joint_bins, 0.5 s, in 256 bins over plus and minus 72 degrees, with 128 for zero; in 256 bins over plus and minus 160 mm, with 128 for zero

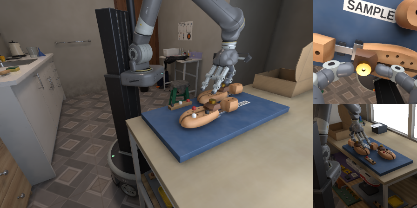R joints 17 20 8 111 -19 59 99, 545 -88 91, 0 0 -100, -53 -85 0, 37, tips 0 -31 157, 30 120 161, 0 29 160, -30 117 163. Torso joints 652. Base. Camera 497 -854 343, -34 83 -43, 93 36 -5

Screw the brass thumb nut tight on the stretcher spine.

140 129 142 127 122 129 42 61 128 128 128 128 128 128 128 128 128 128 131 125 128 128 128 128
